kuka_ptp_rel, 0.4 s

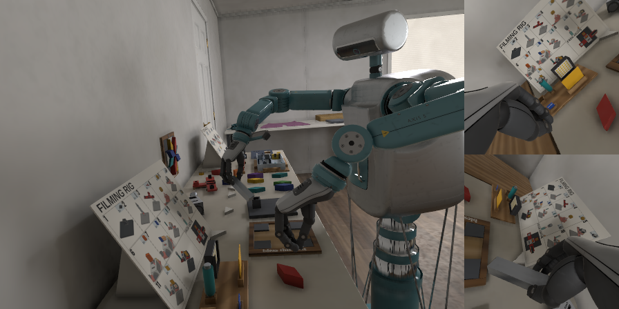R joints 104 17 -105 85 79 -43 29, 562 21 159, 1 0 -100, 68 73 1, 20, tips 15 28 124, 24 63 126, 7 63 125. L joints 59 104 -66 118 76 -38 25, 407 483 153, 0 0 -100, -100 0 0, 0, tips 15 -43 124, 24 -52 125, 7 -52 125. Torso joints 291. Base. Camera 473 1047 454, 9 -98 -19, -99 -7 -8

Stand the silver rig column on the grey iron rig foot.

R: PTP_REL {A1 4.62, A2 4.12, A3 -2.73, A4 12.14, A5 -10.79, A6 -1.38, A7 -0.80}
R: GRIP(5.4)
